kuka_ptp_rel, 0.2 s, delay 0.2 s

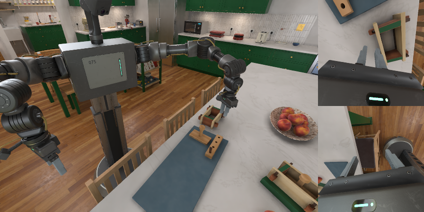R joints 116 54 -115 127 -72 3 -132, 452 -329 174, 15 6 -99, -90 -40 -16, 80. L joints 104 54 -120 72 -75 13 2, 545 538 114, 0 0 -100, -96 28 0, 23. Torso joints 832. Base. Camera 936 -208 667, -68 47 -56, 56 83 1

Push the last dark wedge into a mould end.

R: PTP_REL {A1 0.07, A2 -0.03, A3 0.03, A4 0.01, A5 -0.05, A6 0.09, A7 0.05}
L: PTP_REL {A1 0.03, A2 -3.59, A3 -0.39, A4 0.15, A5 1.05, A6 1.19, A7 18.27}
